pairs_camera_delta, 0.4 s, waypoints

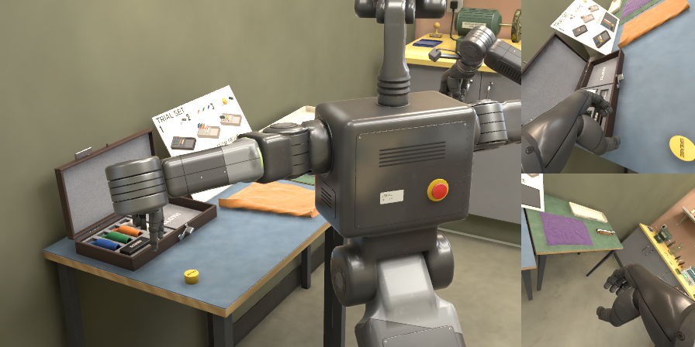R 516 -181 1965, 2 92 38, -12 -38 92, 36, tips 15 21 125, 21 72 125, 4 73 125, -12 73 122, -27 75 109. L -251 159 1725, 2 93 38, 5 38 -92, 45, tips 15 -16 124, 24 -77 126, 6 -77 126, -10 -41 65, -22 -39 60. Base. Camera 862, -2 -93 -37

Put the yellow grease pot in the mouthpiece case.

R: position x=+0 y=+0 z=+0 thumb thumb_x=+0 thumb_y=+0 thumb_z=+0 index index_x=+0 index_y=-1 index_z=+0 ring ring_x=+0 ring_y=+0 ring_z=+0 little little_x=+0 little_y=+0 little_z=+0 | L: position x=+29 y=+8 z=-22 rotation rx=+0.5 ry=+24.7 rz=+10.1 grip=-1 thumb thumb_x=+0 thumb_y=+0 thumb_z=+0 index index_x=+0 index_y=+0 index_z=+0 middle middle_x=+0 middle_y=+0 middle_z=+0 ring ring_x=+0 ring_y=+0 ring_z=-1 little little_x=+0 little_y=+0 little_z=+0 | base forward=+0 left=+0 turn_left=+0.0
